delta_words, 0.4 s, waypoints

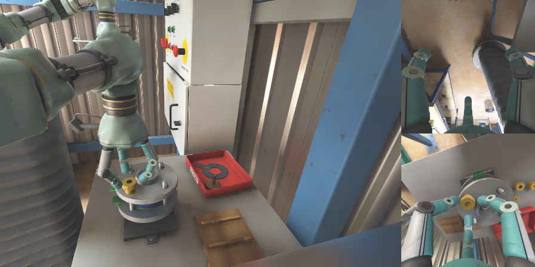R -142 290 375, 0 100 0, 50 0 87, 42, tips 0 -29 146, 25 15 146, -25 15 146. L -371 133 953, 0 100 0, 71 0 -71, 142, tips 0 82 147, 71 -41 147, -71 -41 147. Base. Camera 462, 2 43 90, 100 -5 0

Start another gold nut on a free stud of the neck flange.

R up 34 away 20 ccw 14 open 1t500501500i500500500m500500500 L away 1 tipaway 0 B500500500
